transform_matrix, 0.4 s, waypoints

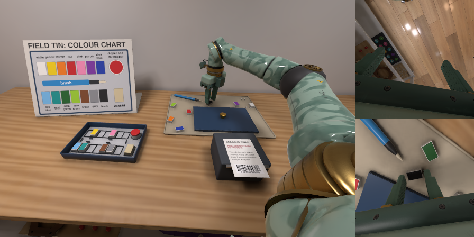R 517 -591 31, 0 -1 -100, -10 -100 0, 35. L 338 308 105, -2 0 -100, 0 100 0, 110. Base. Head -46 37. Camera 221 -63 368, 55 -57 -61, -72 -69 0
right matrix: 0.995 -0.097 0.004 0.517 -0.097 -0.995 -0.005 -0.591 0.005 0.005 -1.000 0.031; gripper: 0.035
left matrix: -1.000 -0.002 -0.024 0.338 -0.002 1.000 -0.001 0.308 0.024 -0.001 -1.000 0.105; gripper: 0.110
base: 0.000 0.000 0.000
head: -0.807 0.654

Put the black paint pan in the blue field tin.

right matrix: 0.996 -0.091 0.006 0.518 -0.091 -0.996 -0.006 -0.591 0.007 0.005 -1.000 0.023
left matrix: -1.000 -0.002 -0.023 0.338 -0.002 1.000 -0.001 0.308 0.023 -0.001 -1.000 0.105
